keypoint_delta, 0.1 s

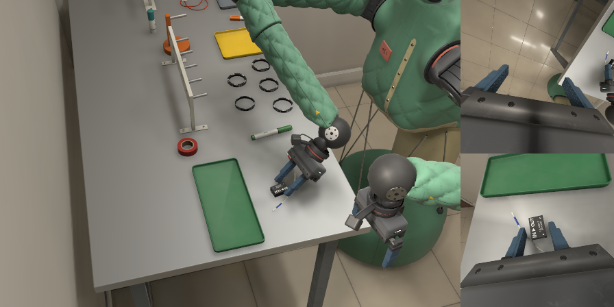R 143 1198 996, -64 71 -30, -43 0 90, 45. L 297 986 665, 0 100 0, -39 0 92, 110. Camera 2021, -1 73 68, 100 1 0

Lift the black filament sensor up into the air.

R500499499488501527513501474 L500500500
